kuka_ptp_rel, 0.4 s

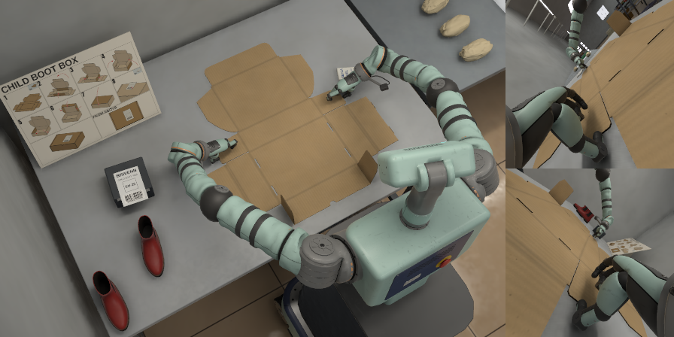R joints 73 44 -96 39 -30 74 49, 589 -218 7, 3 30 -95, 10 95 30, 30, tips 13 10 91, 13 68 91, 5 37 63. L joints 78 44 -109 43 -16 70 46, 587 209 7, 3 -30 -95, -11 95 -30, 31, tips 13 -9 91, 13 -68 91, 5 -37 62. Torso joints 229. Base. Camera -154 592 1696, 35 -23 -91, -49 -87 3

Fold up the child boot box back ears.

R: PTP_REL {A1 -1.22, A2 1.80, A3 3.51, A4 0.52, A5 2.43, A6 4.81, A7 -4.16}
R: GRIP(27.5)
R: SET_thumb({thumb_x 0.0, thumb_y 1.1, thumb_z 0.2})
L: PTP_REL {A1 -1.17, A2 2.29, A3 3.58, A4 0.92, A5 1.77, A6 4.85, A7 -3.97}
L: GRIP(28.0)
L: SET_thumb({thumb_x -0.3, thumb_y -2.0, thumb_z -0.3})
